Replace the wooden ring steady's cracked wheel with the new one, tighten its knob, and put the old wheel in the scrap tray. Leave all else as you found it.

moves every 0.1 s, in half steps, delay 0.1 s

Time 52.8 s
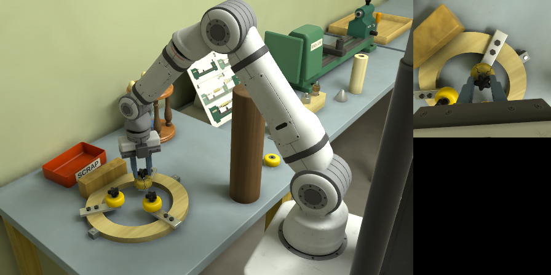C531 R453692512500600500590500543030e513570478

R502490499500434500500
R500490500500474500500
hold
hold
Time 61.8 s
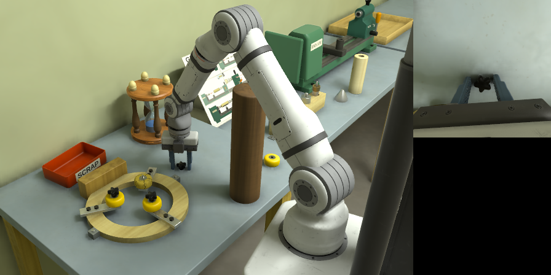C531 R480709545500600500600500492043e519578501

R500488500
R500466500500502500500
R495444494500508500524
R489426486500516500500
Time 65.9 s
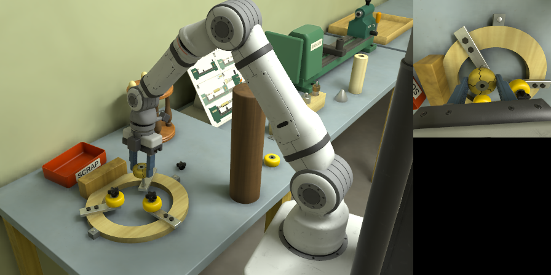C531 R452688513491599489581500442051e515570481

R441480532500532500500
R435488534500534500500
R434492536500536500500
R434494536500536500500
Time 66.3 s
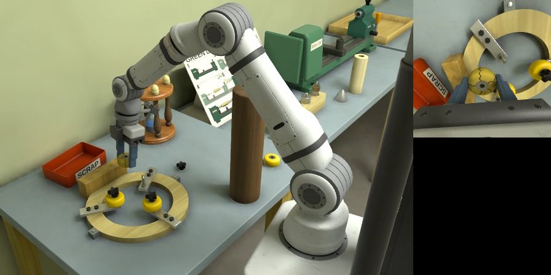C531 R439684519489599491565500424051e511573483

R434496536500536500500
R434498536501536502500
R434500536501536502500
R434500536500534500500
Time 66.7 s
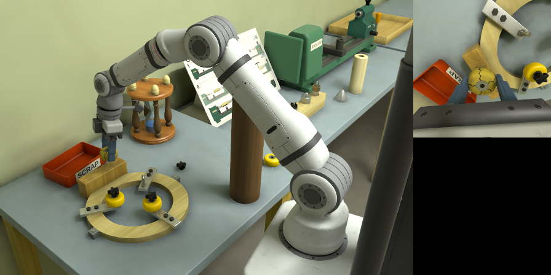C531 R425684527488599494542500409051e503581487

R434502536500534500500
R434504536501536502500
R434506536501536502500
R435510534501534502500
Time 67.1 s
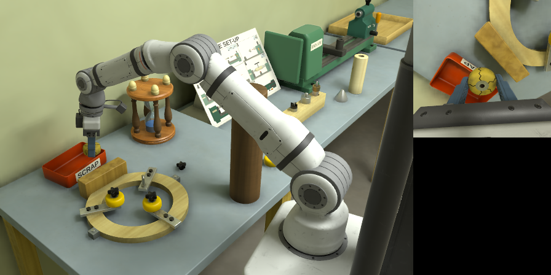C531 R410684535487599498517500401051e495593491

R436516536500534500500
R441522532500534500500
R459530523501528502500
R476530512500520503500
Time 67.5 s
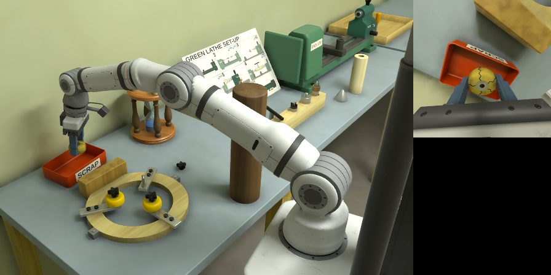C531 R397688542487599501492500400051e485611495

R491516505
hold
R500500500
hold
R502502499
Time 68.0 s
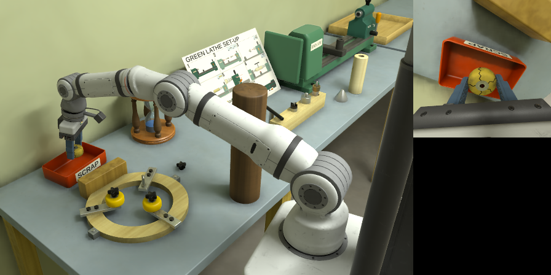C531 R395692543486599502485500401051e483618496

R502516499
R500534500
R500548500
R500550500
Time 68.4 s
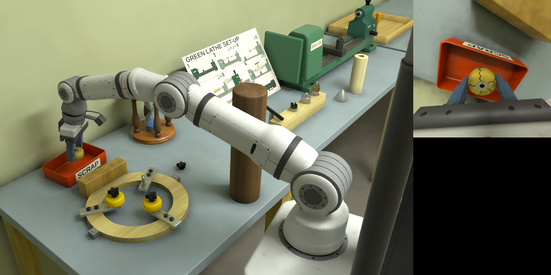C531 R396695543486599502486500401051e483619496

R502540499
R500528500
R500518500
R500512500
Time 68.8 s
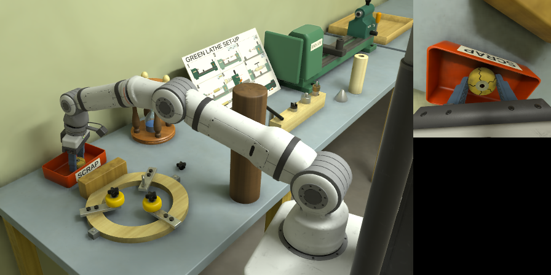C531 R395704543486599502486500401051e482623497

R502508499
hold
hold
R500498500
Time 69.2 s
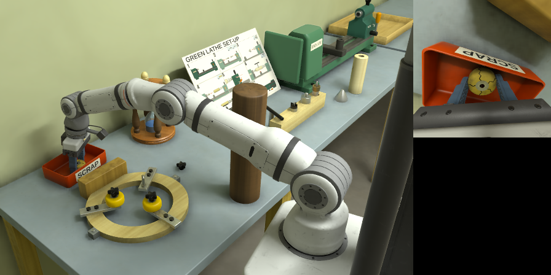C531 R395706543486599502486500401051e481624497

hold
R500502500
R500504500
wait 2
R502504499500500500512
hold
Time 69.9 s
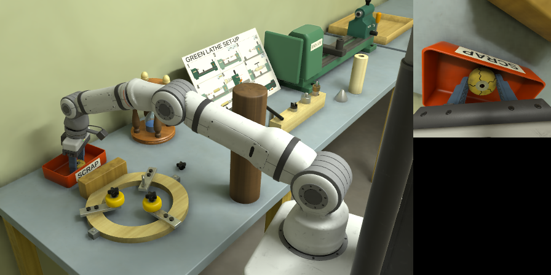C531 R395706543486599502486500401051e481624497

hold
hold
hold
hold
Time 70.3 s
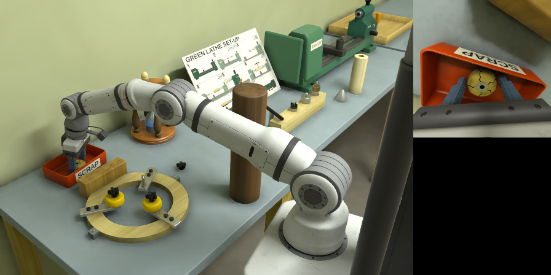C531 R395707543486599502486500401063e481624497

R500486500
R500464500
R506440501500498500500
R514422502500494500500
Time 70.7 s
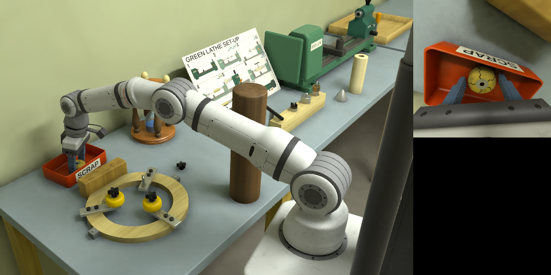C531 R395704543486599502486500401063e482622497

R535422502500490500506
R564438503500488497500
R589462505500488497500
R602482505500486497500
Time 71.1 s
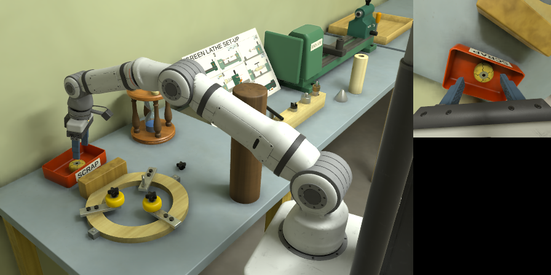C531 R405688543487599501493500400069e491602495

R606494504500486497500
R606498504499486496500
R607500506499486496500
R606500507499486496500
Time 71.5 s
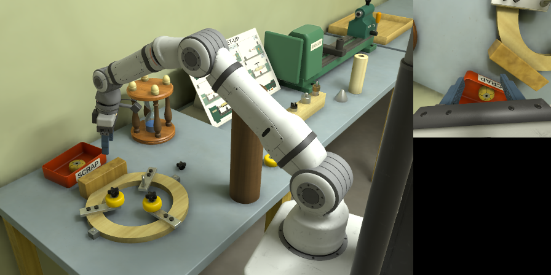C531 R425687544488599500502500400069e501589495

R605500506500486497500
R606500504500486497500
R606498504500486497500
R605498506499486496500
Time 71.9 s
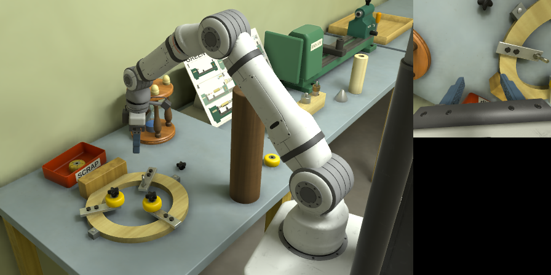C531 R448687546490599499513500401069e513578495

R605500506499486496500
R605500506502486496500
R606500504502486496500
R606500504500486497500
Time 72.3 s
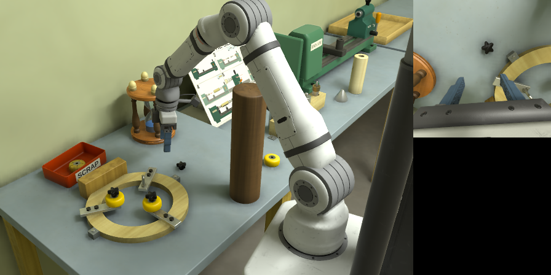C531 R470687547492600498523500403069e524571494

R605500506500486497500
R600500506500488497500
R599502505502488496500
R599504505502486496500
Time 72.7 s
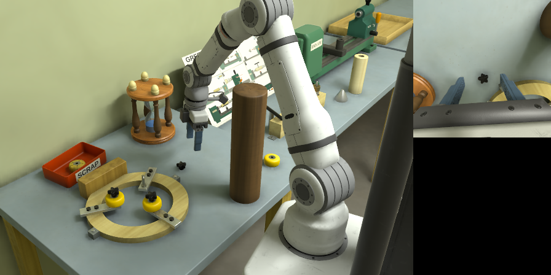C531 R493687548493600498533500406069e535566493

R597504506500486497500
R595504506500488497500
R593504504502488496500
R591506504502488496500
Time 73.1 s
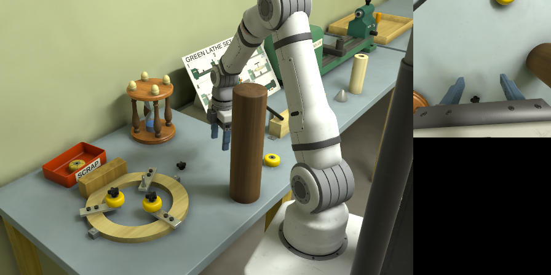C531 R514688550495600498542500409069e544563492

R589508505502488496500
R586512505500488497500
R583514505500490497500
R581516504502490496500
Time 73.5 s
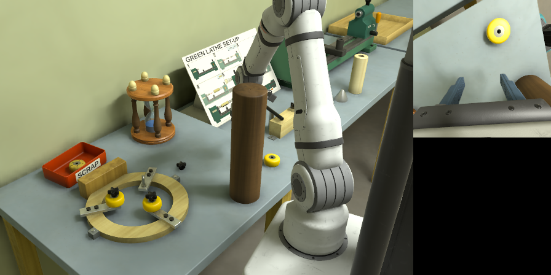C531 R533690551497600499550500413069e552561492

R577520502502490496500
R572526503502490496500
R557532503500490497500
R535538502
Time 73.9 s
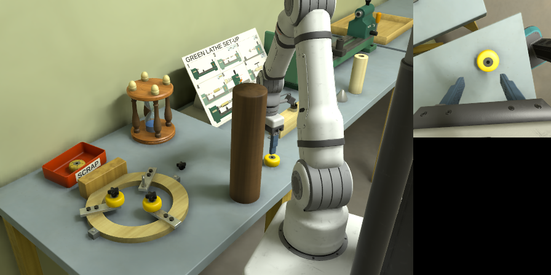C531 R549694552499600500556500417069e558562495

R517530502502496499500
R506514501
hold
hold
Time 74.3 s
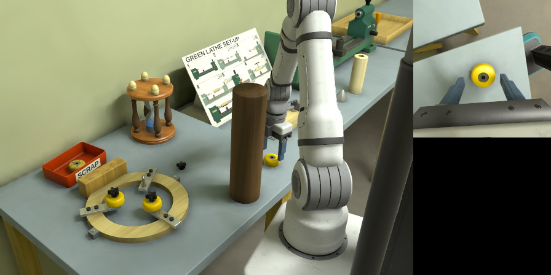C531 R554700552500600500560500420069e560565500

hold
R499516498
R499534496
R500540497
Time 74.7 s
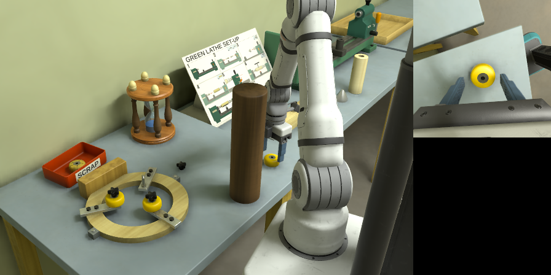C531 R554702552500600500559500420069e560565500

R502532499
R502518499
hold
hold
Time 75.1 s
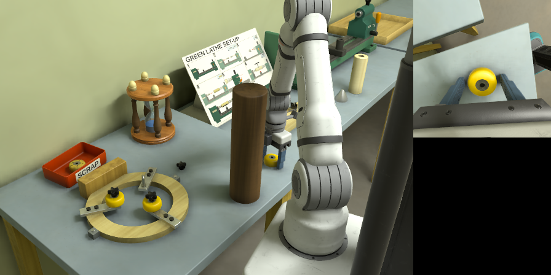C531 R554708551500600500559500420069e559569506

R500498500500500500460
R500500500500500500460
R500500500500500500460
hold
R500498500500500500460
R500500500500500500460
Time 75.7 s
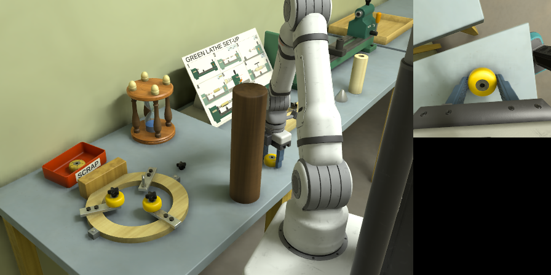C531 R554708551500600500559500420052e559569506

R500496500500500500490
R500476500500500500490
R500452500500498500490
R499428498
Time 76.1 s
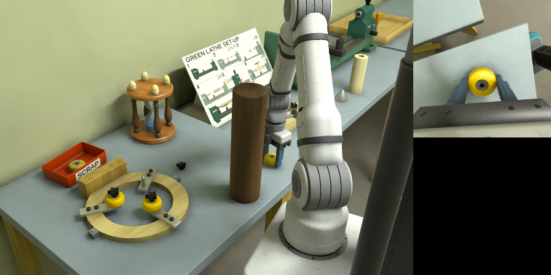C531 R554706551500600500559500420051e559568504

R499412498500496500500
R497406500500496500500
R496404498498494501500
R493404498498494501500
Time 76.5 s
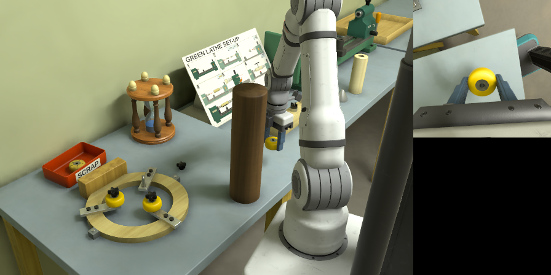C531 R554686551500600501562500421051e561558487

R492404496500496500500
R489402496500496500500
R486402496500494500500
R481402495500494500500
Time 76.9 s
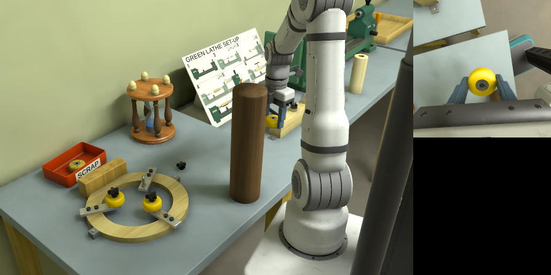C531 R552668550500600501564501424051e562554476

R475402492499494498500
R466404486
R455412482498496501500
R436428477498494501500
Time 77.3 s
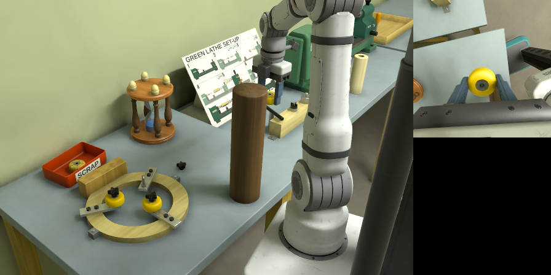C531 R547647548501600500567500426051e562551464

R418448471498494501500
R404474464500494500500
R396492460501494502500
R393500460500494503500
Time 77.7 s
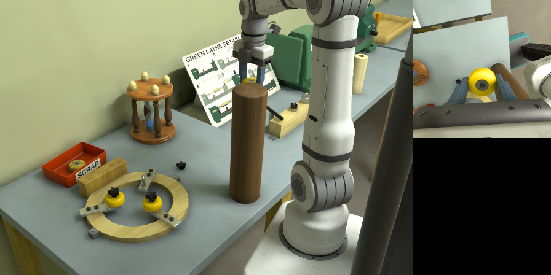C531 R531635542501600500570500429051e561550458

R393502460498494501500
R393502460498494501500
R393502460498494501500
R396506460498494501500
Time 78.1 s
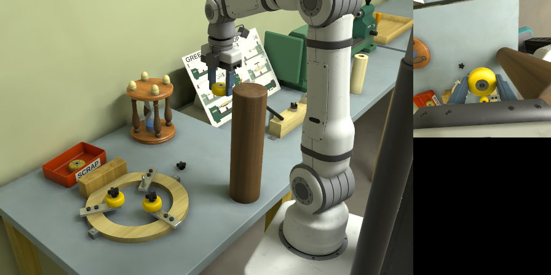C531 R508635533501600500574500432051e557551459

R399512464501496502500
R403518465501496502500
R411524466498494501500
R416532470498494501500
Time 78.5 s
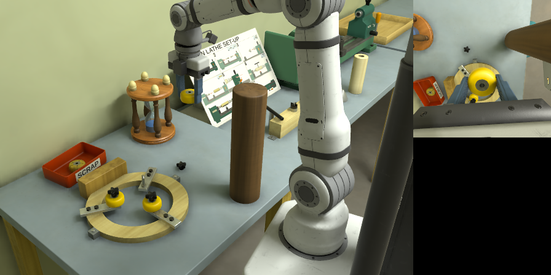C531 R484638524501600500577500436051e547553463

R423538472
R431544476501496502500
R441548478
R448552480498496501500
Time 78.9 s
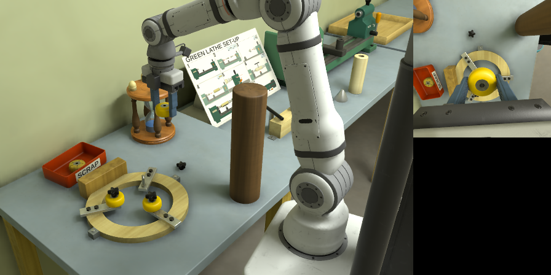C531 R470645519500600500578500438051e540555466

R455554482498496501500
R463554486500496500500
R470554488500496500500
R477554490
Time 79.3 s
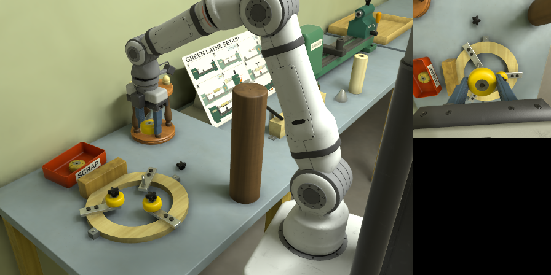C531 R460656515500600500580500440051e531558470

R481552492501498502500
R485550494501496502500
R488550494
R489548496500498500500
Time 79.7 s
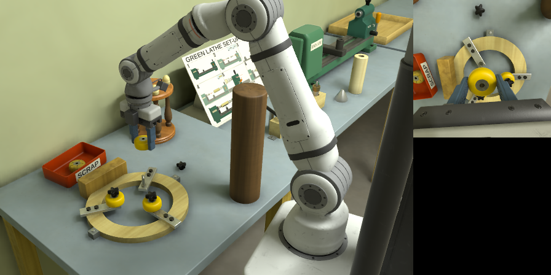C531 R455668513500600500582500442051e524562472

R492546496500498500500
R495544497500498500500
R496542498500498500500
R497542500500498500500
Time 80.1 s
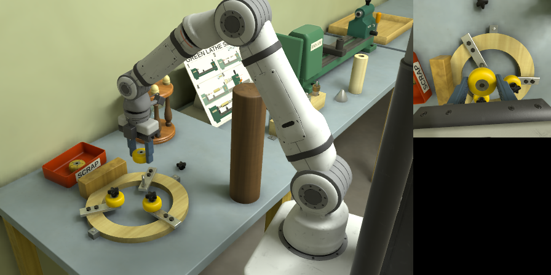C531 R453678512500600500582500443051e519565475

R500540500500498500500
R502536499500498500500
R500530500
R500518500
